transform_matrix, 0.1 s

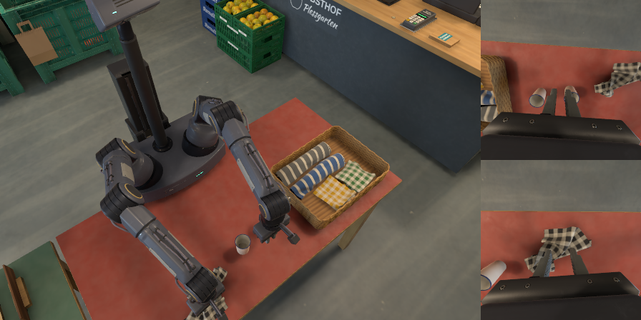R 650 -193 116, -1 0 -100, 12 -99 0, 36. L 620 77 211, 0 1 -100, 0 -100 -1, 16. Base. Camera 907 -241 1216, -48 34 -80, 59 81 -1
right matrix: 0.993 0.121 -0.006 0.650 0.121 -0.993 -0.001 -0.193 -0.006 0.001 -1.000 0.116; gripper: 0.036
left matrix: 1.000 0.001 0.000 0.620 0.001 -1.000 0.006 0.077 0.000 -0.006 -1.000 0.211; gripper: 0.016
base: 0.000 0.000 0.000

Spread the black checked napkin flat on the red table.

right matrix: 0.994 0.105 -0.007 0.659 0.105 -0.994 -0.001 -0.177 -0.007 0.000 -1.000 0.093
left matrix: 1.000 0.001 -0.001 0.620 0.001 -1.000 0.006 0.077 -0.001 -0.006 -1.000 0.210
